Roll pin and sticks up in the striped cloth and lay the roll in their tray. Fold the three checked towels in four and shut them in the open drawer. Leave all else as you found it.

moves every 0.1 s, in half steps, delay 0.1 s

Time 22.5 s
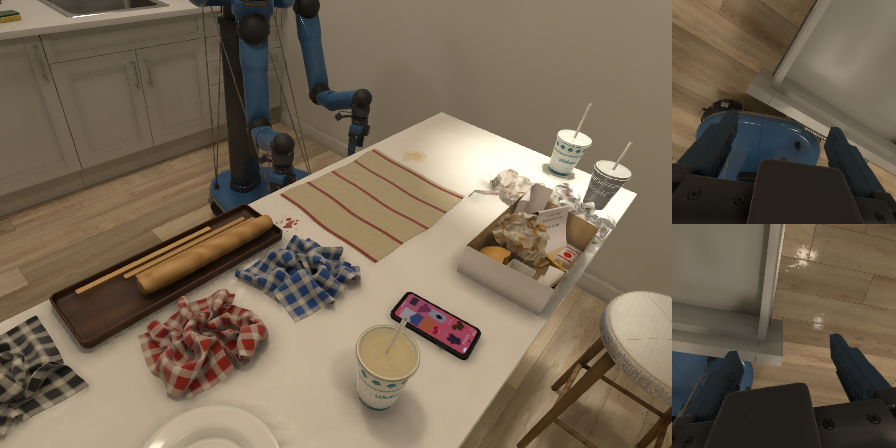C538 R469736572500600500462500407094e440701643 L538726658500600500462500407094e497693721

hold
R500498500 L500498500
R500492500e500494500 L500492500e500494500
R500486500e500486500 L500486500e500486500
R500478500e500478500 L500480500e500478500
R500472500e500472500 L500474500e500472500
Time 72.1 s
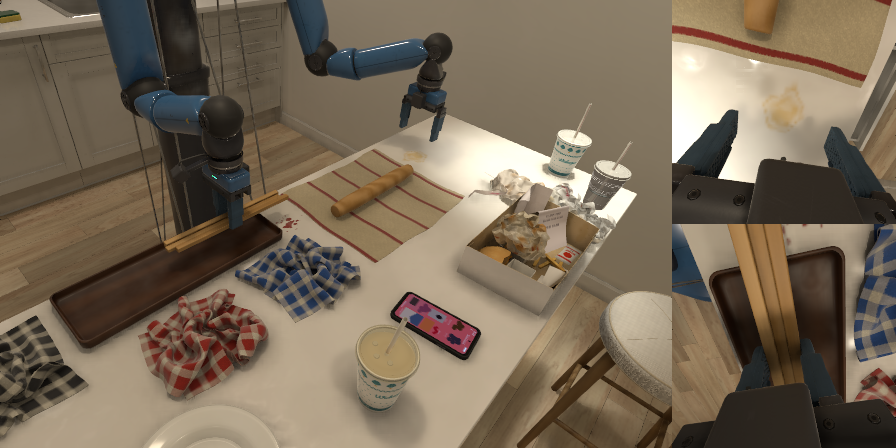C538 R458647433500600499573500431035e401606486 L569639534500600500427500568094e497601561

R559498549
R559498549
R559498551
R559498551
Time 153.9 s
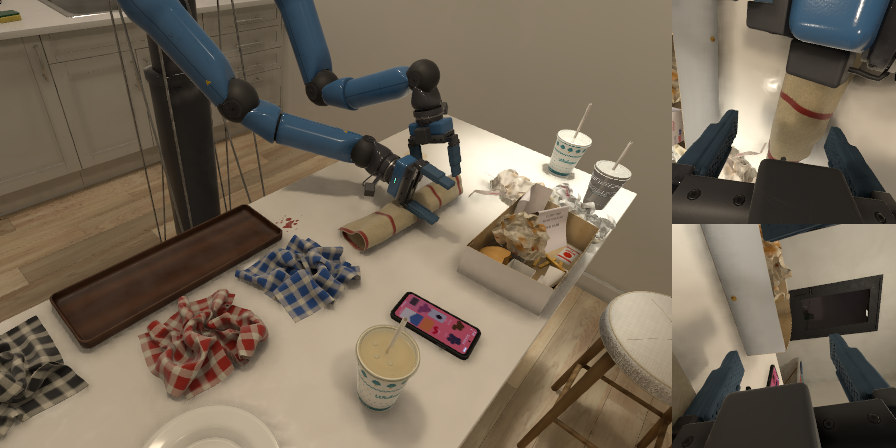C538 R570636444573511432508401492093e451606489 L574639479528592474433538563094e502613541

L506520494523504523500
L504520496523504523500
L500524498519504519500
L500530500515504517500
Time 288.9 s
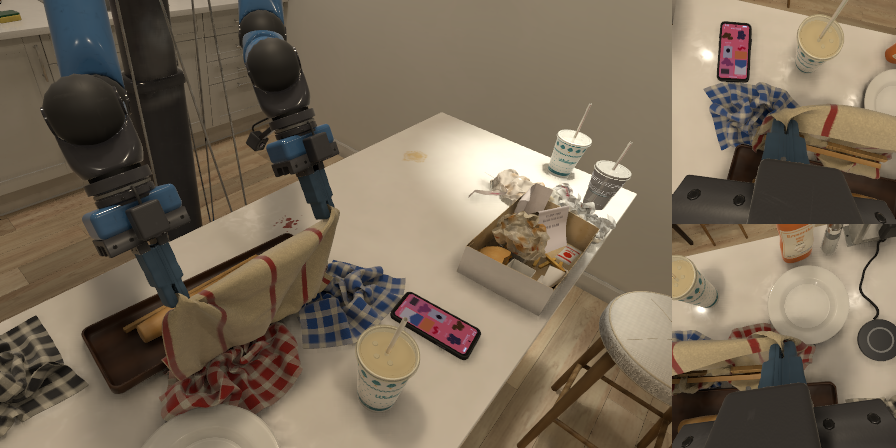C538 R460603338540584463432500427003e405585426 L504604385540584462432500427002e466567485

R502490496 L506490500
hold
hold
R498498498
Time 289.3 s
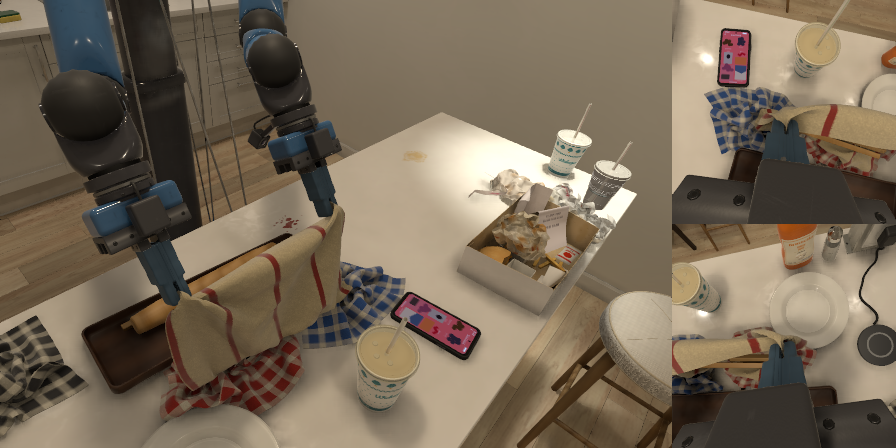C538 R461602337541583462432500427003e405585426 L505603385541583461431500427002e466567485

hold
hold
hold
hold
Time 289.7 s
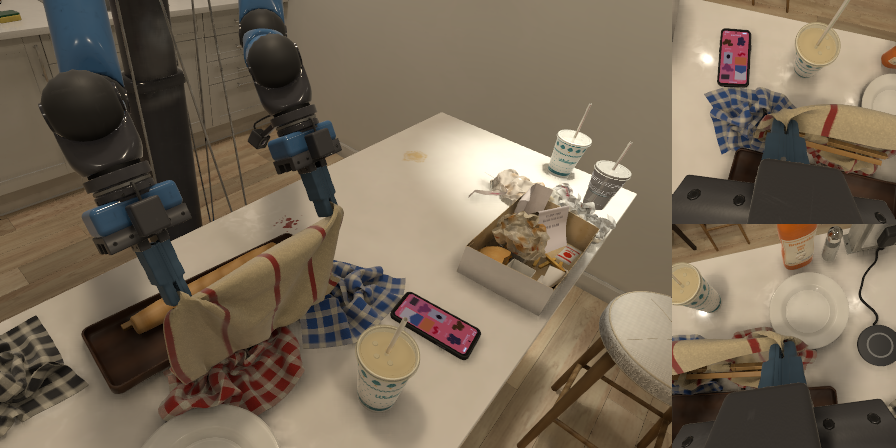C538 R461602337541583462432500427003e405585426 L505603385541583461431500427002e466567485

hold
hold
hold
hold
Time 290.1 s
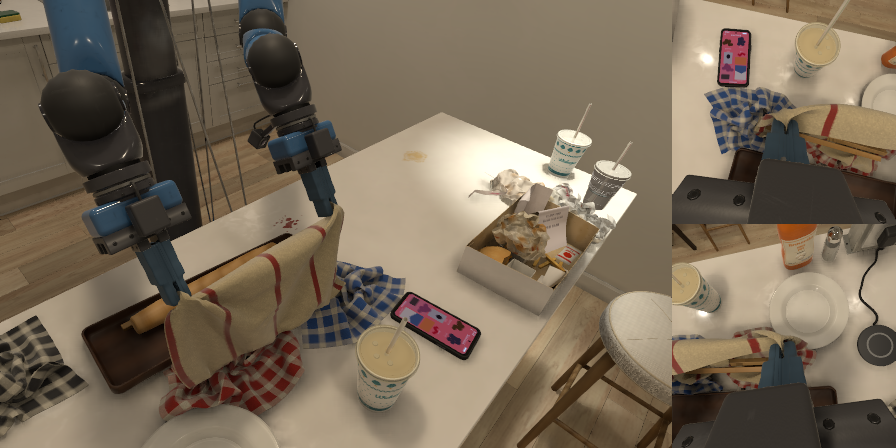C538 R461602337541583462432500427003e405585426 L505603385541583461431500427002e466567485

hold
hold
hold
hold
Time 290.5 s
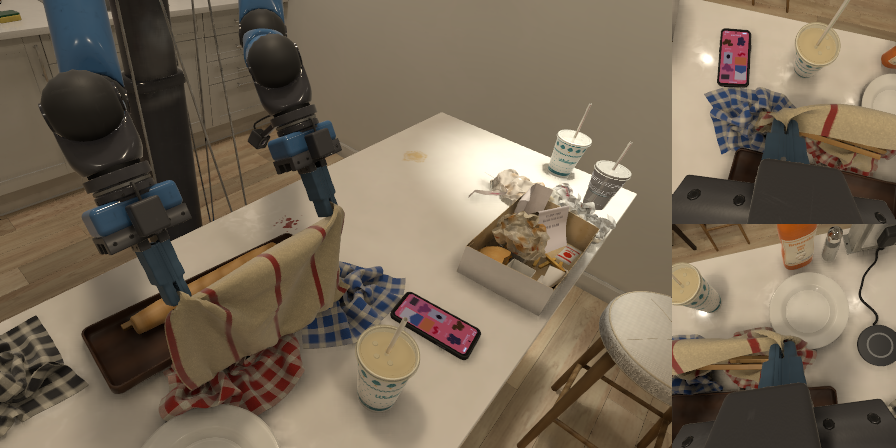C538 R461602337541583462432500427003e405585426 L505603385541583461431500427002e466567485

hold
hold
hold
hold
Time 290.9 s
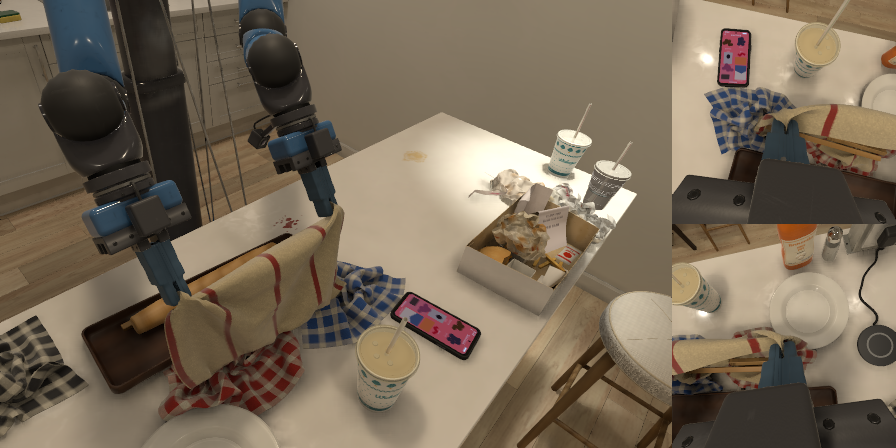C538 R461602337541583462432500427003e405585426 L505603385541583461431500427002e466567485

hold
hold
hold
hold
hold
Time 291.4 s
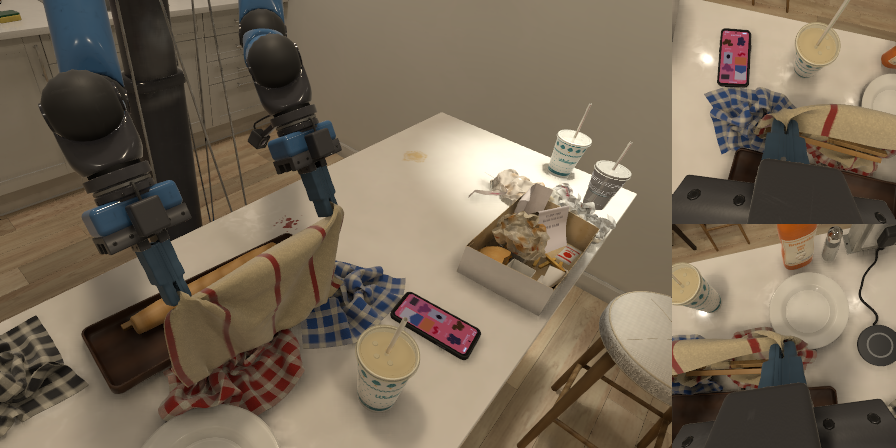C538 R461602337541583462432500427003e405585426 L505603385541583461431500427002e466567485

hold
hold
hold
hold
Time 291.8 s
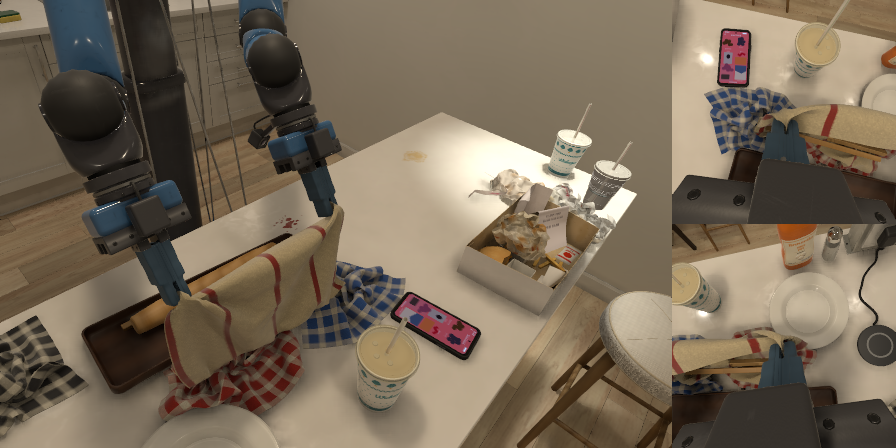C538 R461602337541583462432500427003e405585426 L505603385541583461431500427002e466567485

hold
hold
hold
R494484502498502498500 L500484504498498498500
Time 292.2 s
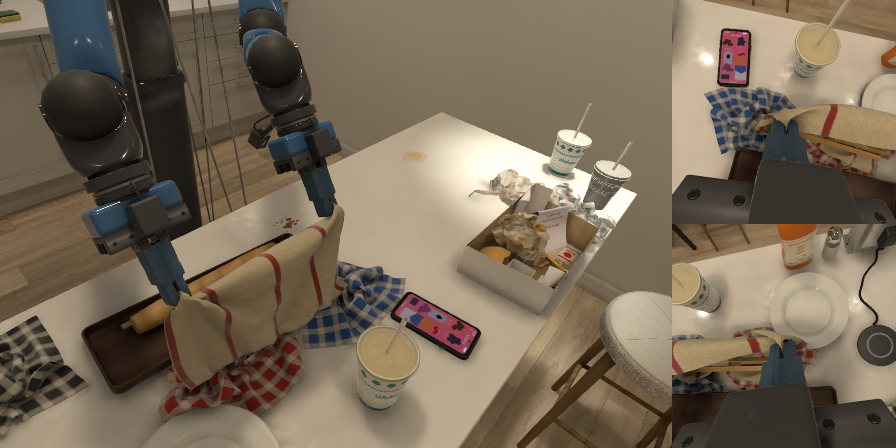C538 R461602337541583462432500427003e405585426 L505603385541583461431500427002e466567485

R492468504496502496500 L498468508498498496500
R488450509494500496500 L495450512496500494500
R487438513494500494500 L491438515494500492500
R487432515494500492500 L491432517493498490500
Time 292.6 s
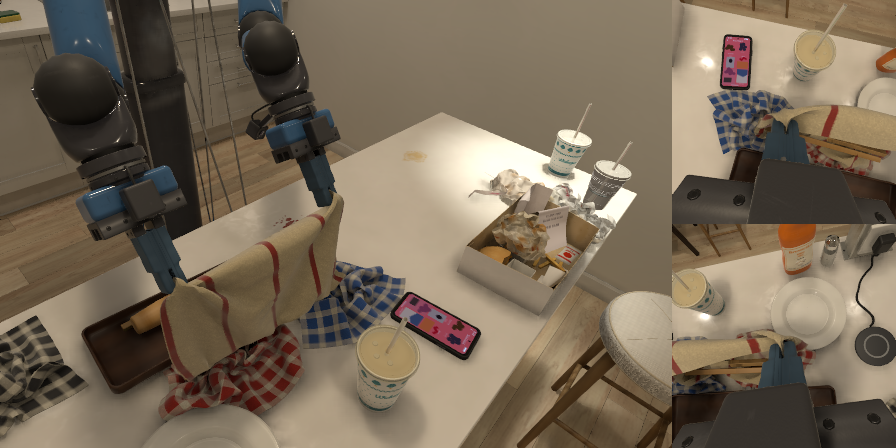C538 R459595339544581460432500427003e404585426 L504595386543580459431499427002e465570486

R487432515492502492500 L491432517493498490500
R489434515492502492500 L491434517494500492500
R491434519492500492500 L493434520494500492500
R498428530494500492500 L500430532494498492500
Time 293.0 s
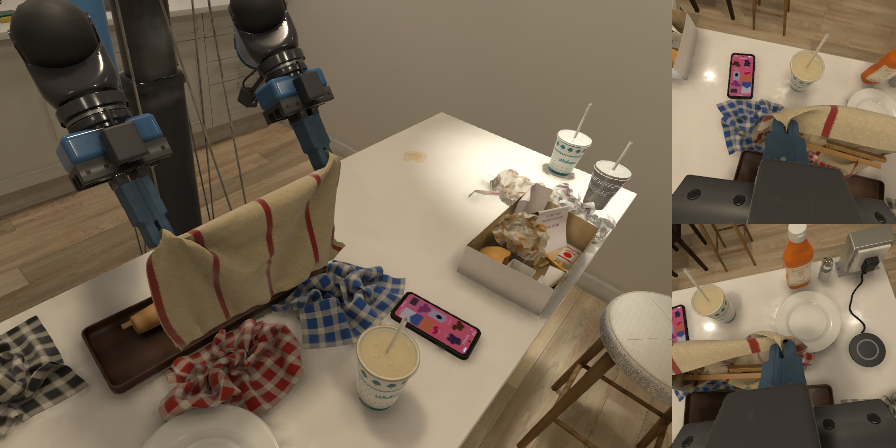C538 R457580342548575455432500427003e403585426 L501580390548575455431500427002e463571487

R506424544494500492500 L508428546494498492500
R519428557494500492500 L521432559494500492500
R530436566494502494500 L534440566496500492500
R540456564494502496500 L546458566496498494500
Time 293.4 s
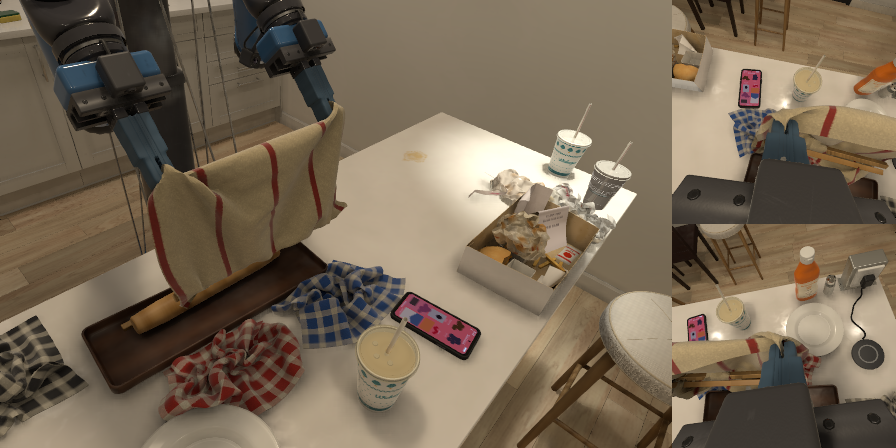C538 R460565352552570452432500427003e407585427 L504565400552570451431500428002e464575490

R547476558496500496500 L551478559
R553490555 L555492557
R557494557 L559496557500500498500
R561496561 L563498561
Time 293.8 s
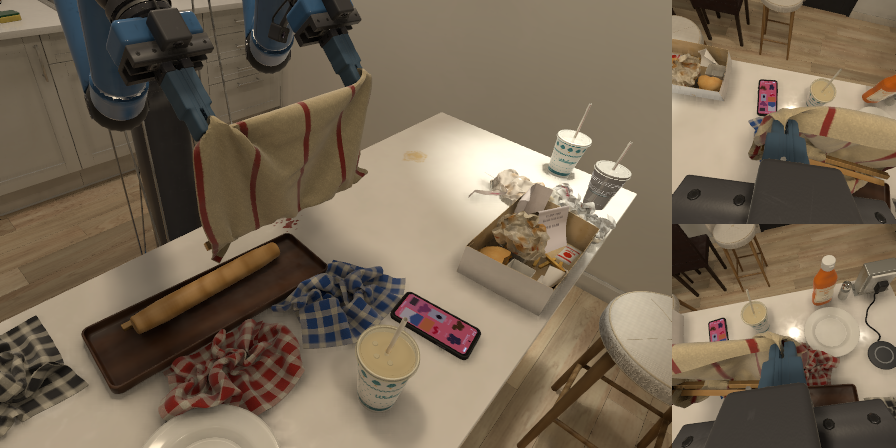C538 R471561366554568450432500427003e413586433 L515560413553568450431500427002e470579496

R564496565 L566496565
R564496565498500498500 L568496566
R566496567 L570498566
R566498565 L568498564500498498500
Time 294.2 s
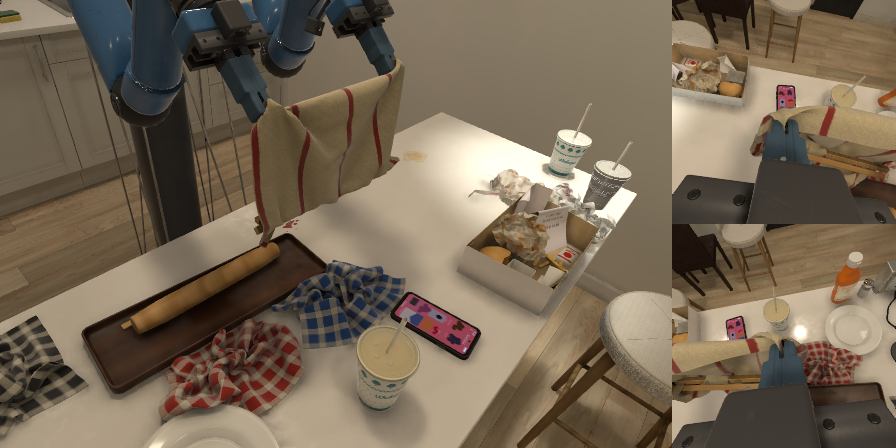C538 R485560380554567450432500426003e421586441 L529560427553568449431500428002e479583503

R565498561 L565498561
R561498555 L563498557
R559498553 L561500555
R559500551500502500500 L561502553
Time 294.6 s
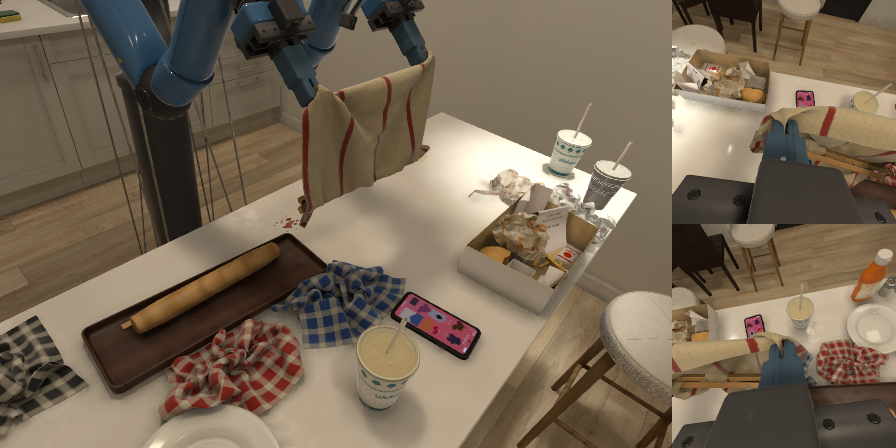C538 R497560391554567450432500427003e427585446 L542560439554567449431500427002e484584508

R557502549 L561504551
R557504547 L561504547
R558504543 L561506545500500502500
R560506541500500500500 L560508543
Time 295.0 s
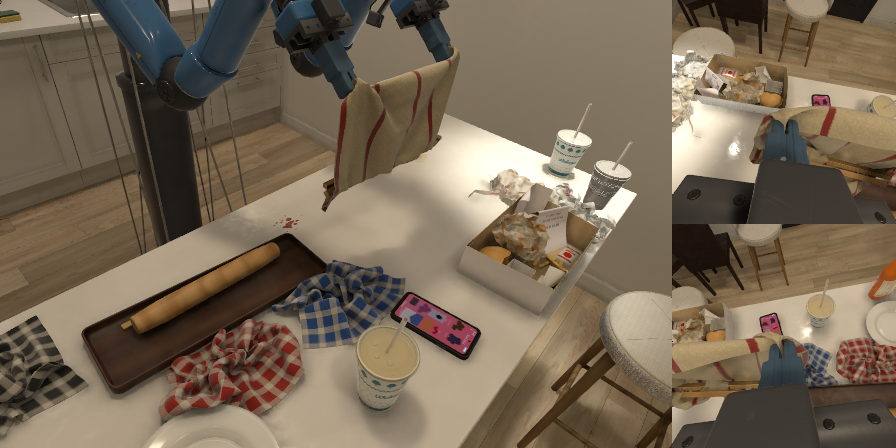C538 R512561403554568450432500427003e435583454 L557561451554568449431500427002e493585516

R560510539502500502500 L562508541
R558512537 L562510539502498500500
R560512537 L562512537
R560512535 L562516535
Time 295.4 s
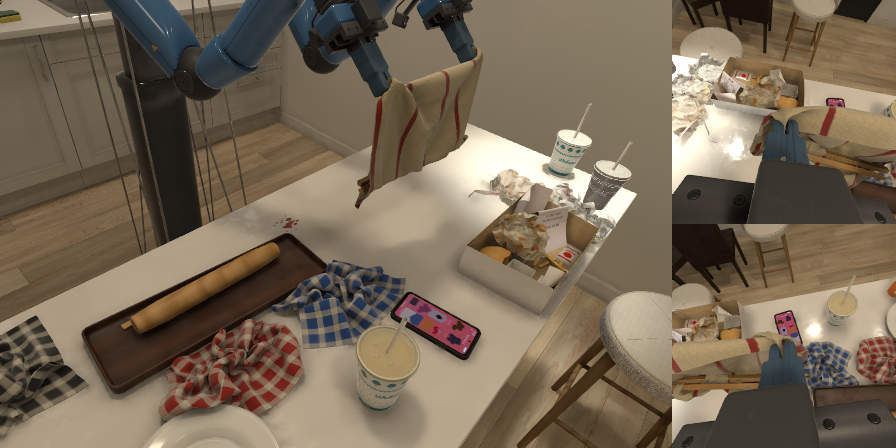C538 R526563412553569451432500427003e441579459 L570563459553568450431500427002e499584522

R560512533500502500500 L562516533
R558514529 L560516531502500502500
R556516527500500500500 L560514529
R545514522 L547512523
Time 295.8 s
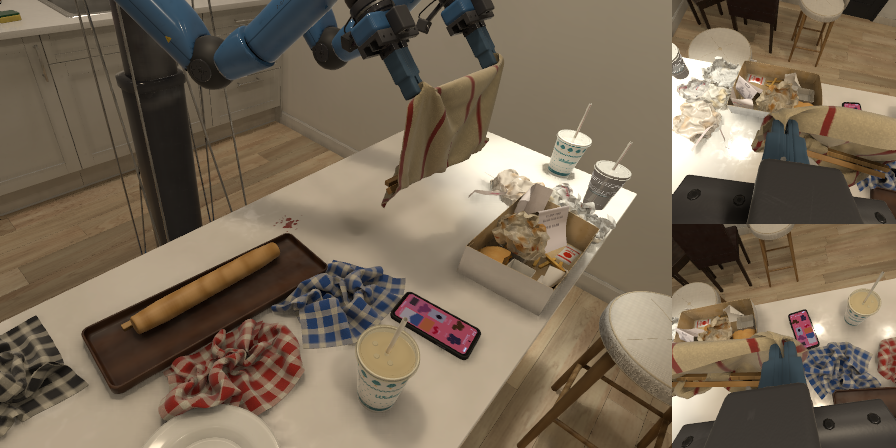C538 R539567419553569451432500427003e447574463 L583567466552570450431500428002e505582526

R531510514 L533510516
R514502505500500500500 L516504507
R502498500
hold
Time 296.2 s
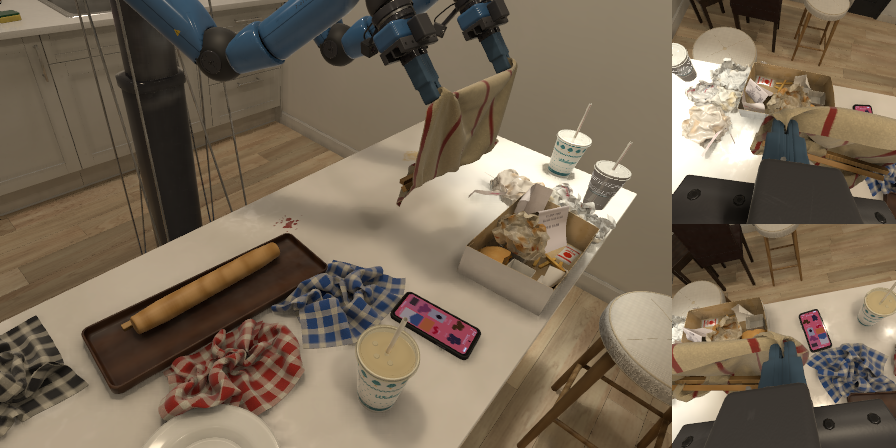C538 R545568422553569451432500427003e449572464 L590569470552570450431500428002e507581527

R496500498500502500500 L500498498
hold
hold
hold
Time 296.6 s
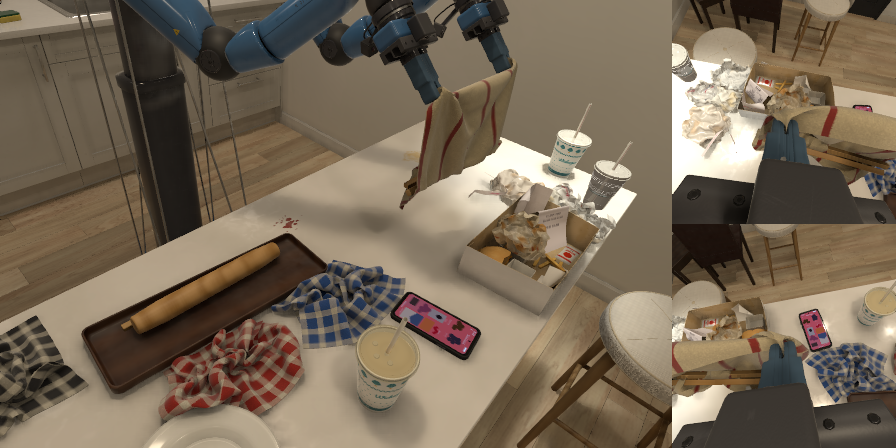C538 R545569422553569451432500427003e449572464 L589569469552570450431500427002e507581527

hold
hold
hold
hold
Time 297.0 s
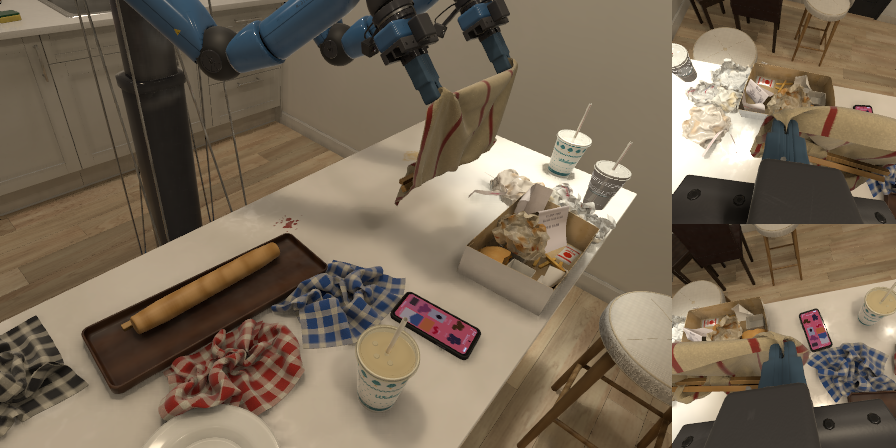C538 R545569422553569451432500427003e449572464 L590569469552570450431500427002e507581527

hold
L500498500
hold
hold
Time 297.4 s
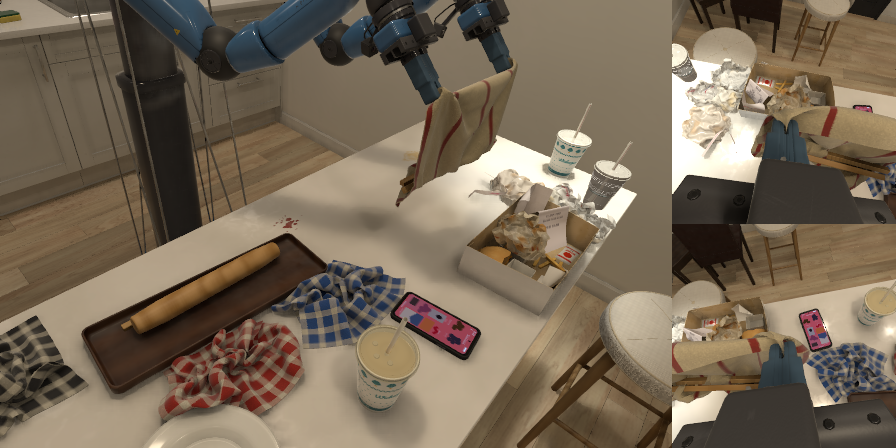C538 R545569422553569451432500427003e449572464 L590569469552570450431500427002e507581527

hold
hold
hold
hold
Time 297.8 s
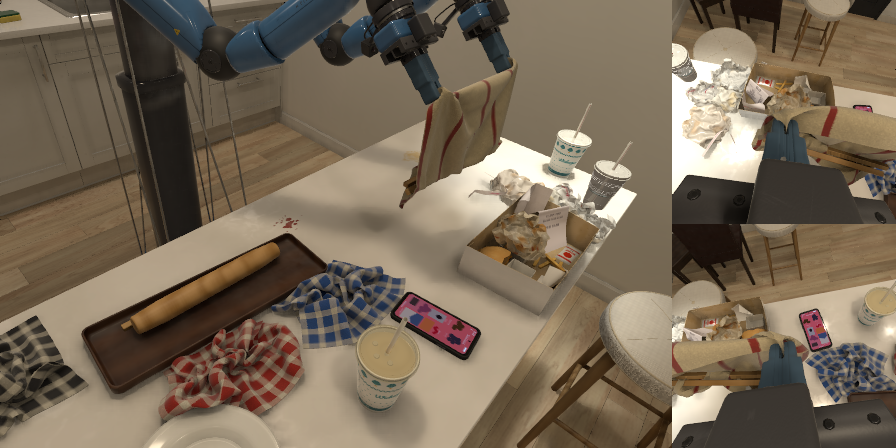C538 R545569422553569451432500427003e449572464 L590569469552570450431500427002e507581527

hold
hold
hold
R492512500502500502500 L494510504502498502500
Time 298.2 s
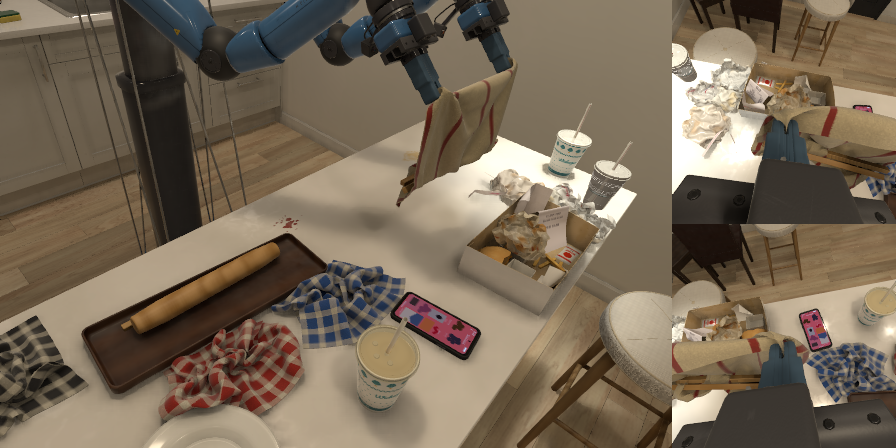C538 R545569422553569451432500427003e449572464 L590569470552570450431500427002e507581527

R486526507504500504500 L488526509504498504500
R479542513506502508500 L483542515506500506500
R473554519509502510500 L477552521508500508500
R469558524509502510500 L473556525509498510500
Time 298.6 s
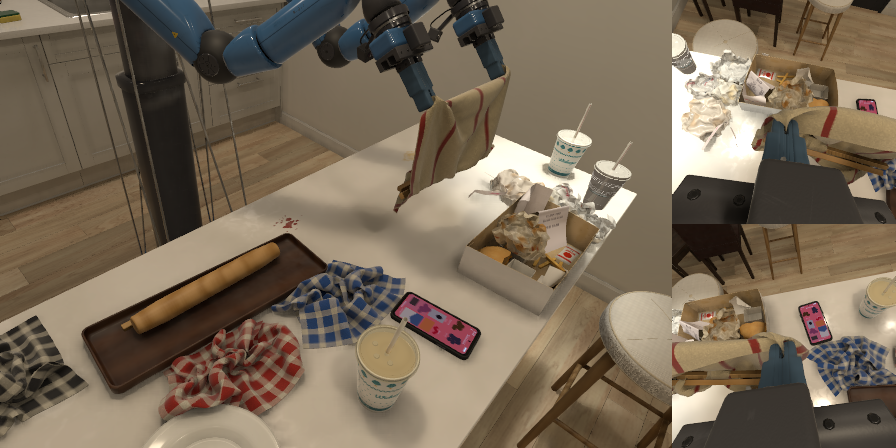C538 R542576425550573454432500427003e446576465 L587576472550573453431500427002e503585530

R465554526509502510500 L470556530511498509500
R463552528509500510500 L468552532511500509500
R462552530509500510500 L466550532509500510500
R460550532509502512500 L464548534509500510500
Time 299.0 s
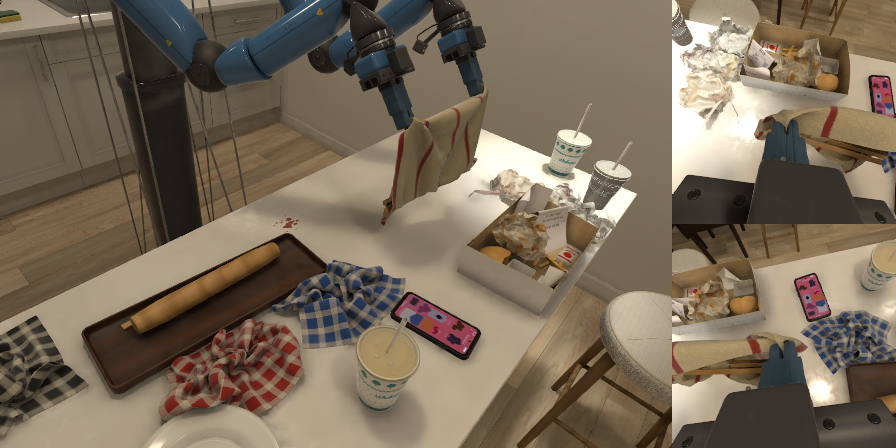C538 R535588431545579459432501427003e440582468 L580588478544579458431500427002e497590534

R460548534509502512500 L462548536511498509500
R460548534509502510500 L462548536511498509500
R458548534509500510500 L462548536511500509500
R458548534509500512500 L462548536511500509500
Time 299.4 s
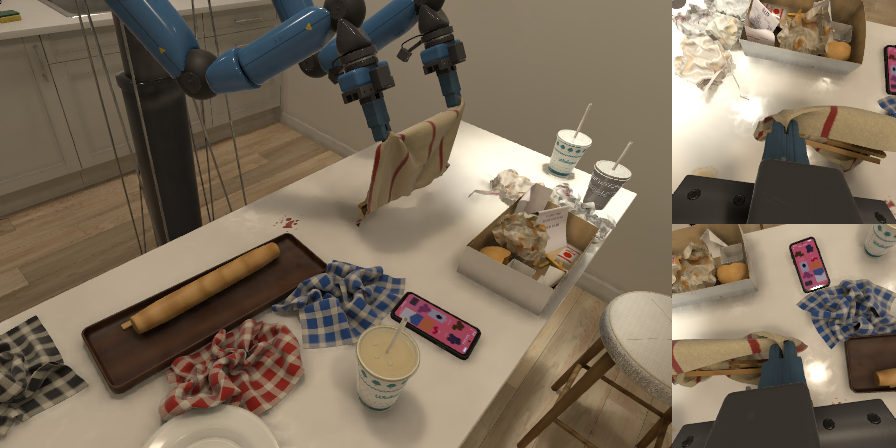C538 R527598439539585465432501427003e434587470 L572598486538585464431500427002e491595538

R460548532509502512500 L462550536511498509500
R462550532509502512500 L464550534511498509500
R462550532509500512500 L466550534511500509500
R462552532509500512500 L464552534511500511500
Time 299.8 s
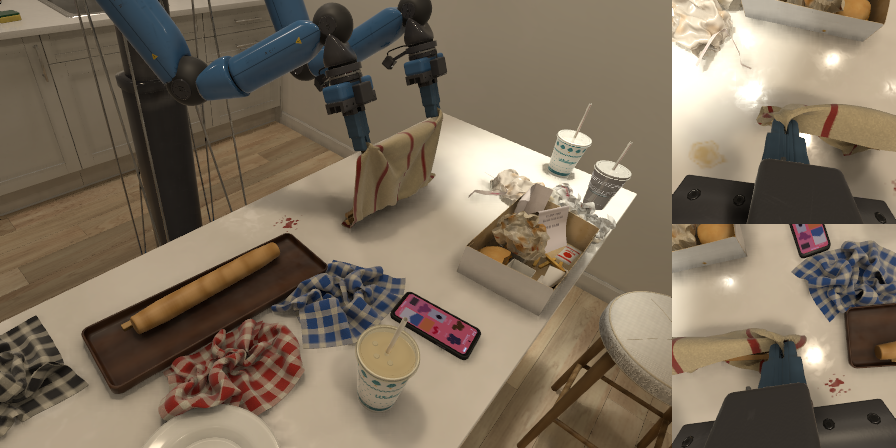C538 R519609446532590470432500427003e428591473 L564609494532590470431500427002e484599542

R462552532511502511500 L464552534511500511500
R462550532511502509500 L466550534511500509500
R462550530509500510500 L466550534511498509500
R462552530509500512500 L464552532511498509500
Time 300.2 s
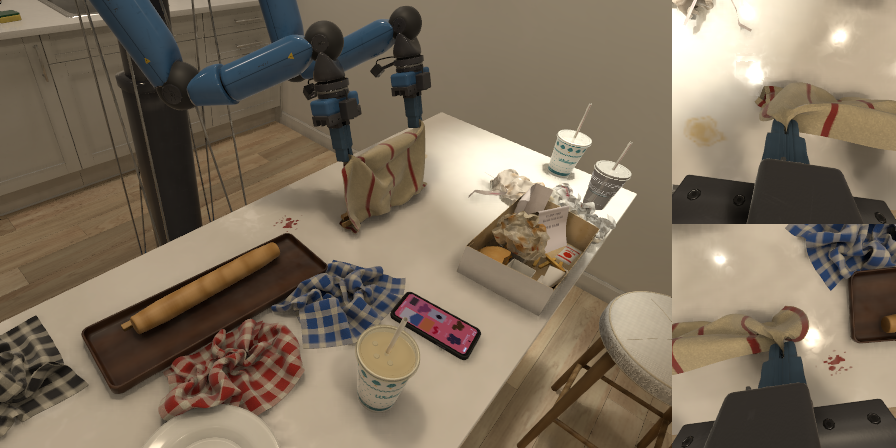C538 R511620454525594477432501427003e422595474 L556620501524594476431500427002e477602546

R462552532511502513500 L464552532511500509500
R462552532511502511500 L466552534511500511500
R462552532509500512500 L466552534511500511500
R462554532509500512500 L466554534511500509500
